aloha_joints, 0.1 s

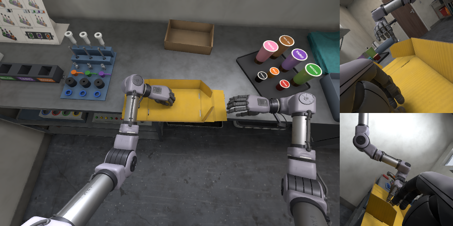R joints 22 34 77 107 -97 -80, 487 -283 928, 3 60 -80, 4 80 60, 60, tips 15 10 124, 24 84 125, 5 84 125, -14 85 122, -36 85 110. L joints 29 -8 74 51 -94 -78, 546 30 859, 2 -35 -94, -1 94 -35, 4, tips 16 -40 123, 21 -59 125, 5 -59 126, -12 -59 122, -31 -60 109. Torso joints 476. Base. Head 3 69. Camera 218 3 1564, 36 2 -93, 6 -100 0
[0.505, -0.133, 1.292, 0.882, -1.640, -1.359, 0.04, 0.016, -0.040, 0.123, 0.021, -0.059, 0.125, 0.005, -0.059, 0.126, -0.012, -0.059, 0.122, -0.031, -0.060, 0.109, 0.381, 0.586, 1.352, 1.861, -1.693, -1.401, 0.62, 0.015, 0.010, 0.124, 0.024, 0.084, 0.125, 0.005, 0.084, 0.125, -0.014, 0.085, 0.122, -0.036, 0.085, 0.110, 0.476, 0.000, 0.000, 0.000, 0.057, 1.200]

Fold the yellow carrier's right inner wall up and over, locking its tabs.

[0.476, -0.127, 1.284, 0.879, -1.630, -1.375, 0.43, 0.017, -0.002, 0.126, 0.021, -0.059, 0.125, 0.005, -0.058, 0.125, -0.012, -0.059, 0.122, -0.031, -0.060, 0.109, 0.368, 0.575, 1.325, 1.855, -1.694, -1.437, 0.62, 0.016, 0.010, 0.124, 0.024, 0.085, 0.125, 0.005, 0.085, 0.125, -0.014, 0.084, 0.122, -0.036, 0.085, 0.110, 0.475, 0.000, 0.000, 0.000, 0.057, 1.200]
